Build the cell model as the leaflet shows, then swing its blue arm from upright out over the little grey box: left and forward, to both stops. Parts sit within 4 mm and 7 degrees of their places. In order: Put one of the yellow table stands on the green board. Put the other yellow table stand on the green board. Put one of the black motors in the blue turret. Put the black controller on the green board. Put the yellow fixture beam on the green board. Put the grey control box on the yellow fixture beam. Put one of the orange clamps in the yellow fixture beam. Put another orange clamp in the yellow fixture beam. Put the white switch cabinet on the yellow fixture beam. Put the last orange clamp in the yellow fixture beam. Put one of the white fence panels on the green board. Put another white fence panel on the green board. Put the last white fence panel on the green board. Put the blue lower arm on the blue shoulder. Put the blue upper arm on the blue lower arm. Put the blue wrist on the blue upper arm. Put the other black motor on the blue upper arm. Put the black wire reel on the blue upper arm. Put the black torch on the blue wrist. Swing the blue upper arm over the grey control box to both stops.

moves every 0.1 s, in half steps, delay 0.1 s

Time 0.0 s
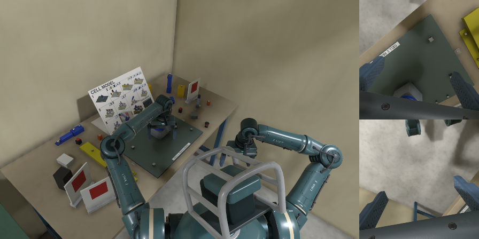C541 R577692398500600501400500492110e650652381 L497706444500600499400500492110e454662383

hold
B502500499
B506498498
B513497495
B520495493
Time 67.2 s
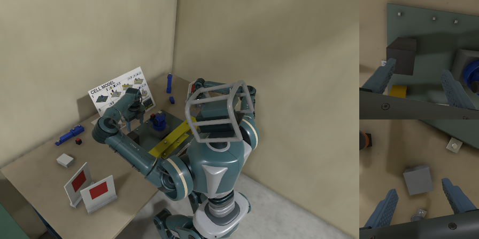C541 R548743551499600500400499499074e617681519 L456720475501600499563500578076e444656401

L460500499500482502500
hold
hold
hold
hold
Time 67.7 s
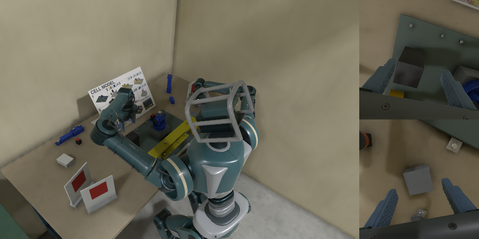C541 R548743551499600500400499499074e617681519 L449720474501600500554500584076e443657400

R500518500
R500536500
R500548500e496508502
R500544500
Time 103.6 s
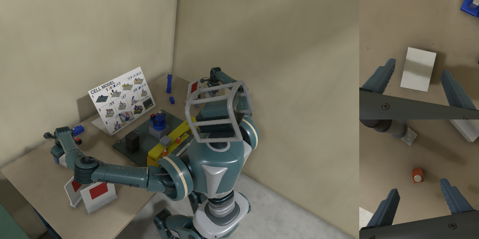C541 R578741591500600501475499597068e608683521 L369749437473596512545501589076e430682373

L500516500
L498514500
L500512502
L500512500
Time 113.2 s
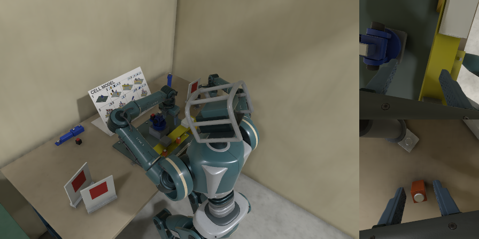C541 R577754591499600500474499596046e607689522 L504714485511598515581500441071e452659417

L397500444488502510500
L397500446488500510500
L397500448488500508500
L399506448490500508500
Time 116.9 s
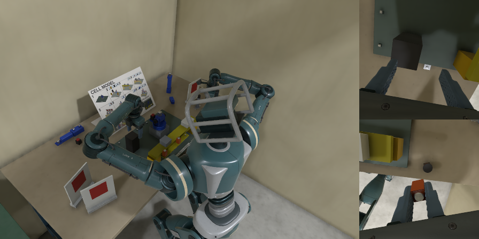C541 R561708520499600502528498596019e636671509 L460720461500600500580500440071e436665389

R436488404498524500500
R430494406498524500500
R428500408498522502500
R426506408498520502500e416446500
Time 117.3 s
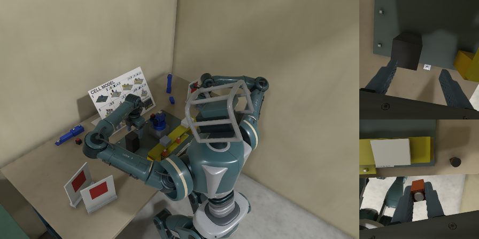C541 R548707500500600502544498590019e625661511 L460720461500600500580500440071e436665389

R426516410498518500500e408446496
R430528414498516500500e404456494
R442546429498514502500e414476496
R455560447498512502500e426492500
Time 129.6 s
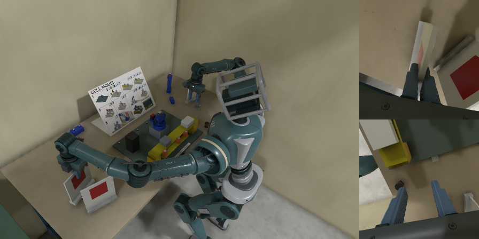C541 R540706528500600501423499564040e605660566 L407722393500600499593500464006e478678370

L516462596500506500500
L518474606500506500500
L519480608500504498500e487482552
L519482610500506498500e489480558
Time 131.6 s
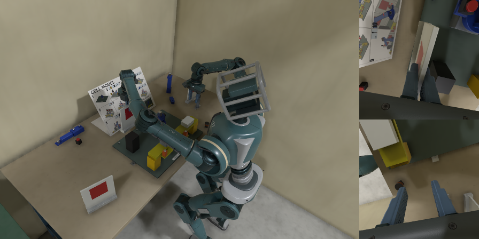C541 R540706528500600501423499564040e605660566 L449708498500600499583499444006e479666429

L562520575502504500500
L549532561
L527538537500502500500
L512536514
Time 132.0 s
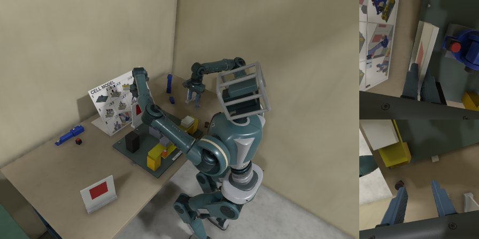C541 R540706529500600501423499564040e605660566 L461713513500600500581500442006e484668442

L502522500
L500508498
hold
hold
hold
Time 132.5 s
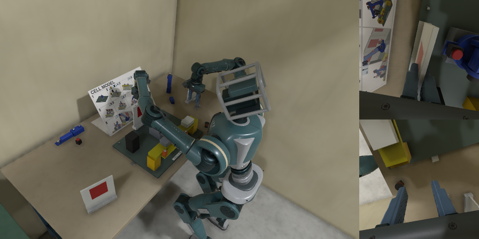C541 R540706529500600501423499564040e605660566 L462717514500600499581499442006e484670442

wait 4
L500500498
L500504498
L500508498
L502510498500502500500
L502510498
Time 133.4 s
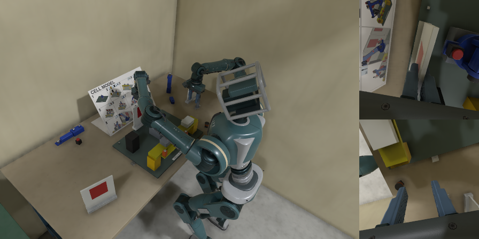C541 R540706529500600501423499564040e605660566 L462718513500600499581500441006e484670442

L500510500
L500510500
L500510500
L500510500
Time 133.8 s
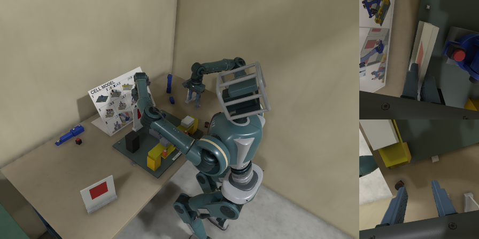C541 R540706529500600501423499564040e605660566 L462720513500600499581499441006e483671441

L500510500
L500512500
L500512500
L500510500
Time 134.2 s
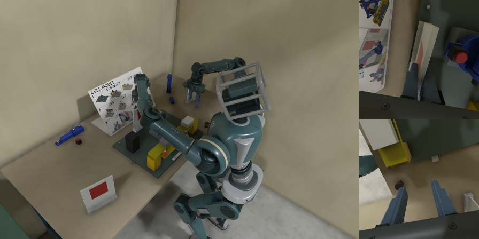C541 R540706529500600501423499564040e605660566 L462723513500600499581500441006e483672441

L500510500
L500508500
hold
hold
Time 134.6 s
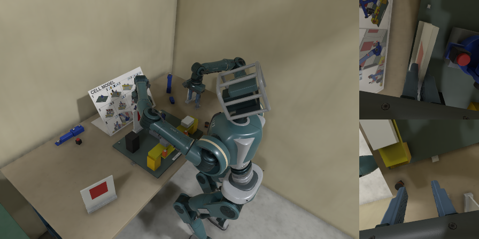C541 R540706528500600501423499564040e605660566 L462724513500600499581500441006e482673441

L500500500
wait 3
R502500520500500500492 L500502500500500500520
R505502544 L500504500
R508504572
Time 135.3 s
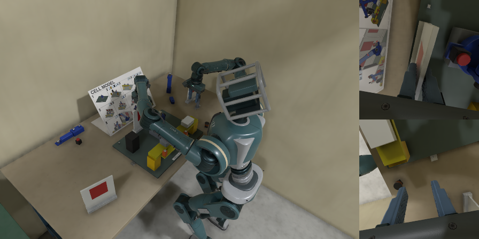C541 R540706531500600501423499564035e605661566 L462725513500600499581500441016e482673441

R510504592 L500496500
R510502602 L500478498
R512502606 L500458498
R512504606e530514505 L500438496500502500500
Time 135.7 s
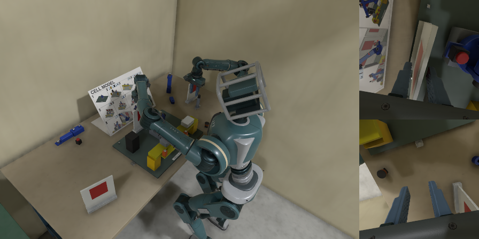C541 R542706550500600500423500564032e613666569 L462722513500600499581500441026e482672441

R512504606 L502428488500504500500
R512502606 L505442458500514500500
R511504608 L506462426500522500500
R510504606 L508482404500528500500
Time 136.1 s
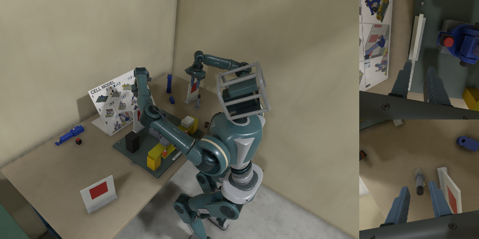C541 R544707573499600500423500564032e618669570 L462710507500600500576500435026e483666438

R510504604 L510494398500530498500
R510502598 L510500410500526498500
R508502588 L508502432498518498500
R504502568 L505502462
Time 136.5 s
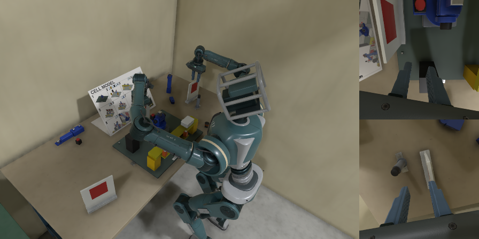C541 R546708594500600500423500564032e616672570 L464708488500600500563500422026e476665416

R503502548
R499500524 L500502498500500500500
hold
hold
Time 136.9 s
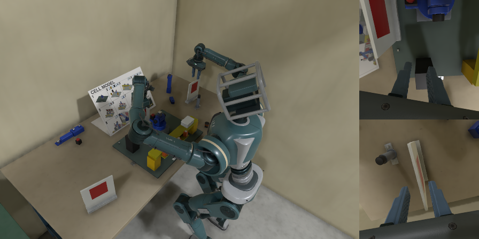C541 R547708603499600500423499564032e613672571 L465708485500600500561500421026e475665412

R500500500 L500500500
hold
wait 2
L500500502
hold
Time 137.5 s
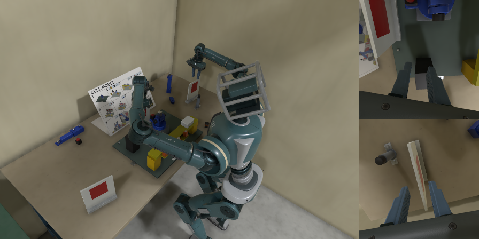C541 R547708603499600501423499564032e613672571 L465708485500600500561499421026e475665411

hold
hold
R502526498500498502500e510504502
R502550498
R502566500
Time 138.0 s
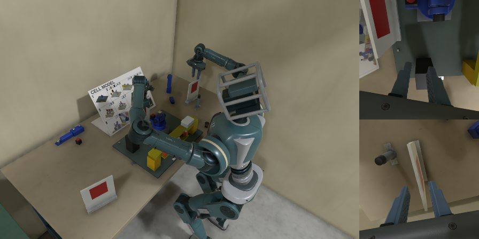C541 R547709603499600501423499564032e614672571 L465708485500600500561499421026e475665412

R500566500
R500554500498500500500
R500536500
R500518500
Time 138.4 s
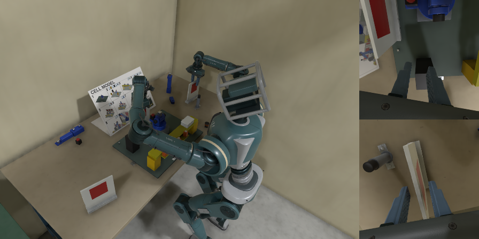C541 R547721603499600500423499563032e616677572 L465708485500600500561499421026e475665412

hold
hold
hold
R500498500500500500474
hold
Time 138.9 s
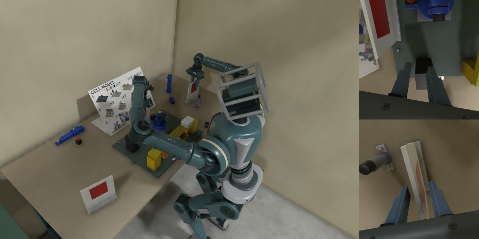C541 R547725603498600500423499563032e616678572 L465708485500600500561500421026e475665412

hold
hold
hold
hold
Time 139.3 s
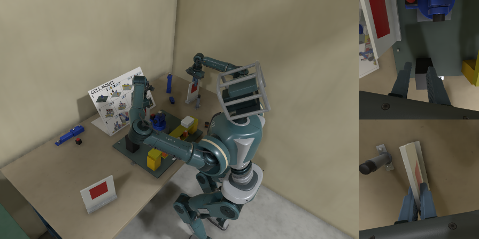C541 R547725603498600500423499563006e616678572 L465708485500600500561499421026e475665412

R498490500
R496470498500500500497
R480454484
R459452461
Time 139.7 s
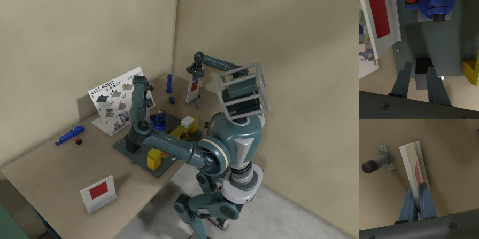C541 R546721603498600500423499563006e616677572 L465708485500600500561499421026e475665412

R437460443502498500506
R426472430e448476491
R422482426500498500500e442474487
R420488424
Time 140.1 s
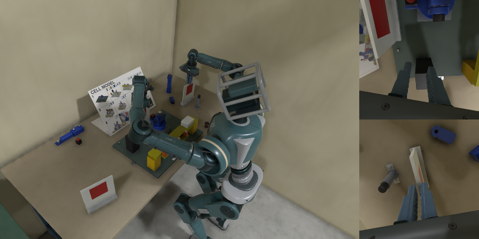C541 R533713590499600501422499563007e607672570 L465708485500600500561499421026e475665412

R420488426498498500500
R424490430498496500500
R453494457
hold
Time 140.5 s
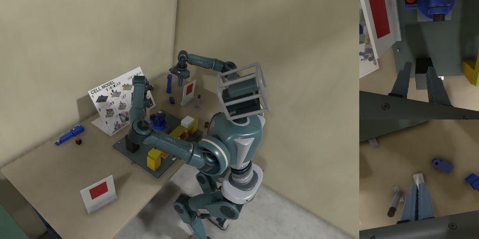C541 R517711575499600500421499561002e593669566 L465708485500600500561499421026e475665412

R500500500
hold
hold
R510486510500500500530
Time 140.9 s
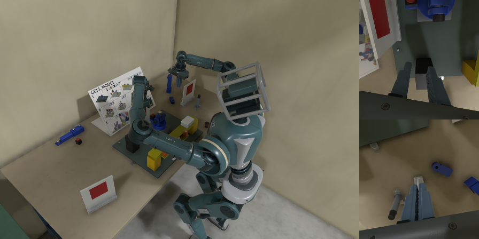C541 R517711574499600500421499561002e591668566 L465708485500600500561499421026e475665412

R525472525
R549474547
R566486566
R572500572
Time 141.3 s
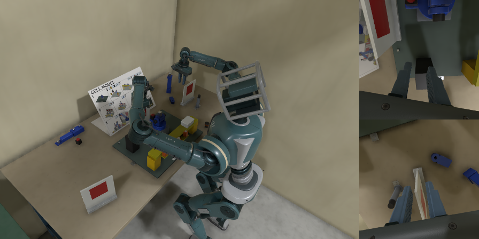C541 R524707581499600500421499561028e595668567 L465708485500600500561500421026e475665412

R568506568502502500500
R553506551
R535504535
R518502516500500498500
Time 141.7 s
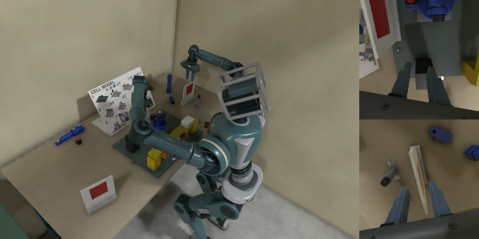C541 R536707594498600500421498562032e606670570 L465708485500600500561500421026e475665412

R506502506
hold
hold
R500524498
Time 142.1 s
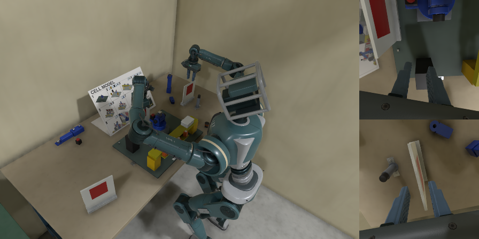C541 R538708595499600500421499562032e607671570 L465708485500600500561499421026e475665412

R500550498
R500568500
R500566500e508520506
R500552500e510512502
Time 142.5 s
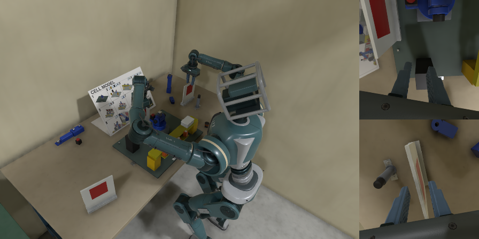C541 R538718595499600500421499562032e609674571 L465708485500600500561499421026e475665412

R500536500
R500518500
hold
hold
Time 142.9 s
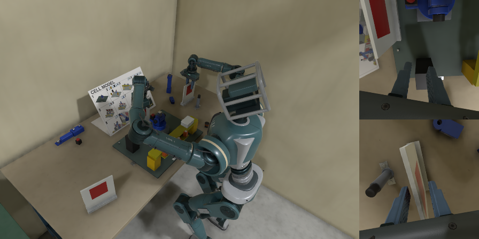C541 R538725595499600500421499562032e609676571 L465708485500600500561499421026e475665412

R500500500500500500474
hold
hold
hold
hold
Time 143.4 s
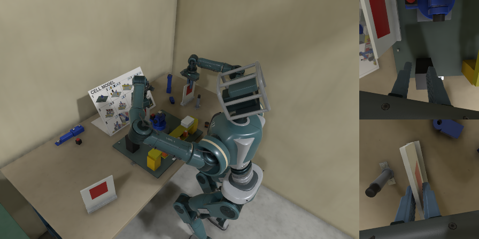C541 R538725595499600500421499562013e610676571 L465708485500600500561499421026e475665412

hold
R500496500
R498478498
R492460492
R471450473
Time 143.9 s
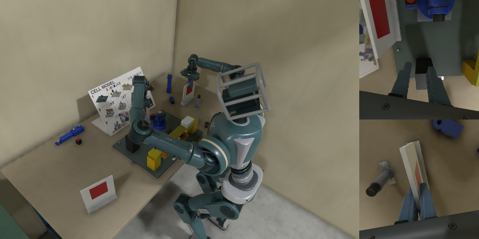C541 R538723595499600500421499562006e609676571 L465708485500600500561499421026e475665412

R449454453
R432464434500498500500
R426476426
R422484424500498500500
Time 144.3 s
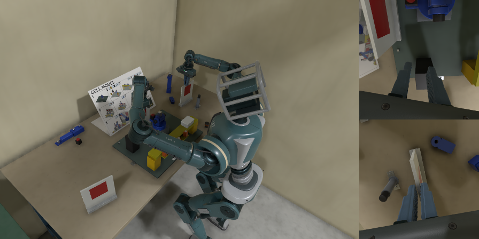C541 R530715588499600500421499562008e601671569 L465708485500600500561499421026e475665412

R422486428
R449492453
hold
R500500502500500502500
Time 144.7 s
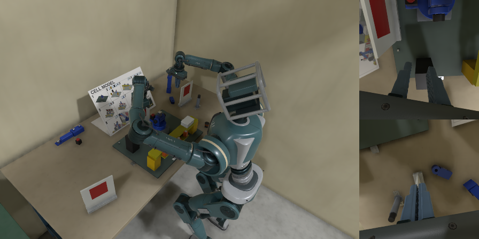C541 R514711572500600500420499561002e588669565 L464708485500600500561499421026e475665412

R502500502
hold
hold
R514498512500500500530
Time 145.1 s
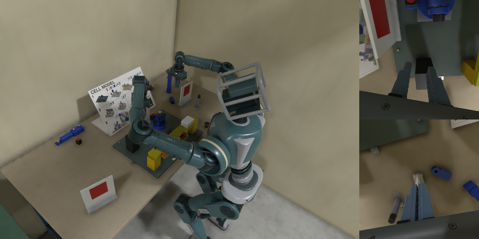C541 R514711572499600500420499560002e589669565 L465708485500600500561499421026e475665412

R529496529
R547492547
R559488557
R563488561
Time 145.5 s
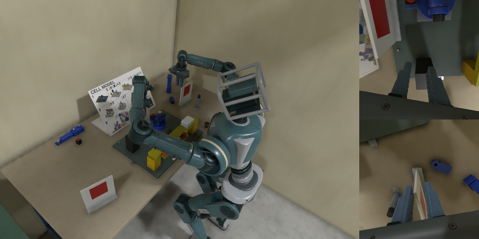C541 R519710577499600501420499561024e593670567 L465708485500600500561499421026e475665412

R557490557
R543494543
R529494529
R516496514
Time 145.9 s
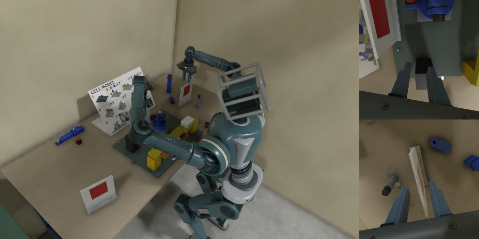C541 R531708589499600500420499560032e602670569 L465708485500600500561499421026e475665412

hold
hold
hold
hold
R498526500
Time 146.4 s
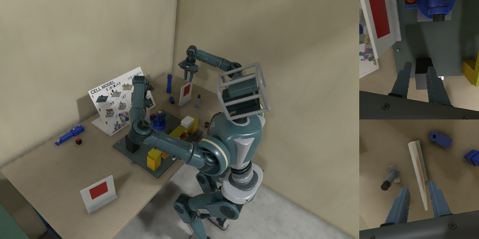C541 R533708591499600500420499560032e604671569 L465708485500600500561499421026e475665412

R498552500
R500568502
R500566502
R500554500
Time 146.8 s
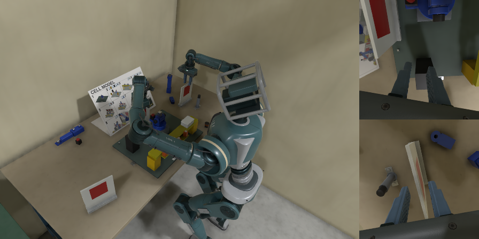C541 R532716591499600501420499560032e605674570 L465708485500600500561499421026e475665412

R500536498
R500518500e502500500
hold
hold
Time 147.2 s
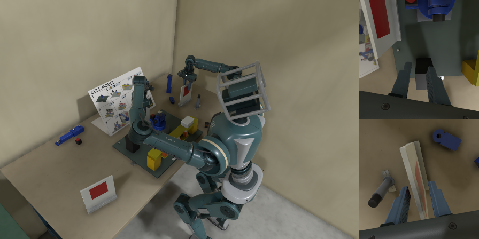C541 R532725591499600500420499561032e606677571 L465708485500600500561499421026e475665412

hold
R500498500500500500474
hold
R500500500
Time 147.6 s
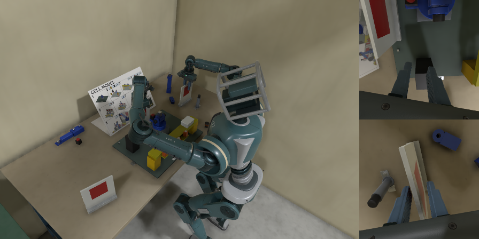C541 R532725591499600501420499561022e606677571 L465708485500600500561499421026e475666412

hold
hold
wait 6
R500494500
R500488500
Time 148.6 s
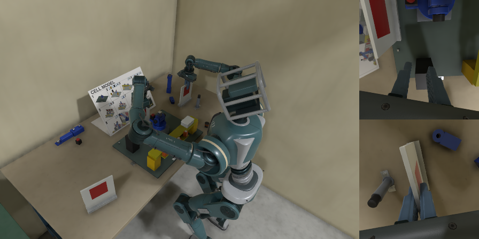C541 R532725591499600501420499561006e606677571 L465708485500600500561499421026e475666412

R500478500
R500474498
R500470500
R500472500
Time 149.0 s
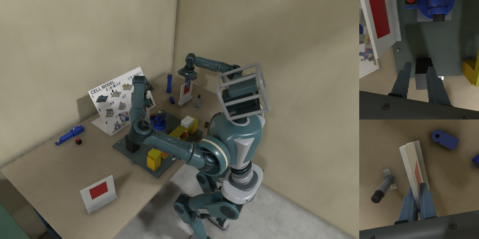C541 R532721591499600501420499561006e605675571 L465708485500600500561499421026e475666412

R498480500
hold
hold
hold
R492484492
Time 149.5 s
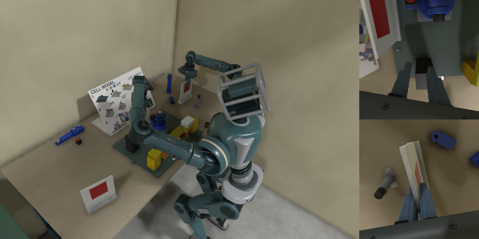C541 R532717591499600501420499561006e605674570 L465708485500600500561499421026e475666412

R478468479
R455462457
R437470439500498500500
R426478428
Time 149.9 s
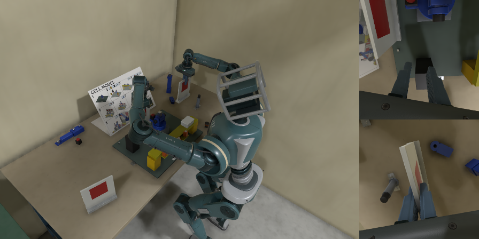C541 R526712585499600500420499560006e601672569 L465708485500600500561499421026e475665412

R422486424
R420490422e429482468
R420490422500498500500
R422490424
